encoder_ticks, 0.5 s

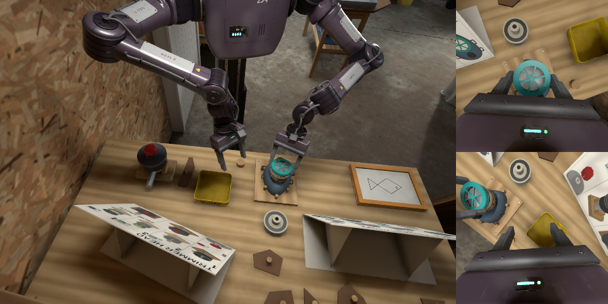R joints 99 42 -119 118 -53 -19 -45, 451 -112 200, 29 15 -94, 45 -90 0, 76. L joints 45 43 -67 107 -59 -36 -93, 467 70 142, 31 -29 -90, -68 -74 0, 77. Torso joints 898. Base. Camera 950 -258 902, -60 15 -78, 21 98 3
3171,2522,699,3396,1443,1833,1535,76,2560,2532,1284,3267,1380,1639,994,77,898,0,0,2048

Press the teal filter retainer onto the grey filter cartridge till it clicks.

3171,2522,699,3395,1444,1833,1534,76,2578,2498,1281,3231,1336,1639,1016,63,898,0,0,2048
